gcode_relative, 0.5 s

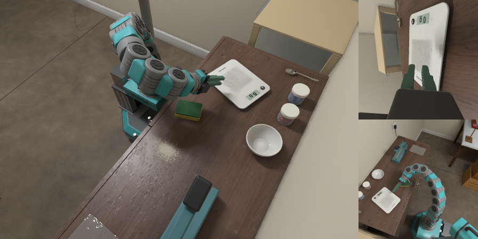R 497 -77 879, 34 80 -50, -20 -46 -87, 13. Camera 723 -641 1574, -32 41 -85, 83 56 -4

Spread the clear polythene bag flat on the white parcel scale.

G91 G1 X-6.3 Y-10.2 Z57.0 A-3.6 B0.7 C-10.0 S61.4
